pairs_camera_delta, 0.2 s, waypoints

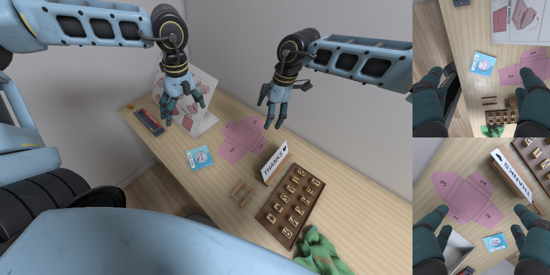R 227 -88 510, 5 57 82, 0 82 -57, 99, tips 19 -57 131, 19 57 131, -19 58 131, -19 -58 131. L -75 -90 457, 0 57 82, 79 -50 35, 112, tips 19 66 131, 19 -66 131, -19 -66 131, -19 66 131. Base. Camera 586, 0 -57 -82

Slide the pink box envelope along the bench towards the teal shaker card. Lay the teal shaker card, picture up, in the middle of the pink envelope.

R: position x=+4 y=+11 z=+31 rotation rx=+0.4 ry=-17.5 rz=-26.2 grip=+1 thumb thumb_x=+0 thumb_y=+0 thumb_z=+0 index index_x=+0 index_y=+1 index_z=+0 middle middle_x=+0 middle_y=+1 middle_z=+0 ring ring_x=+0 ring_y=-1 ring_z=+0 | L: position x=+17 y=+34 z=+20 rotation rx=-0.1 ry=-8.8 rz=-13.5 | base forward=+0 left=+0 turn_left=+0.0
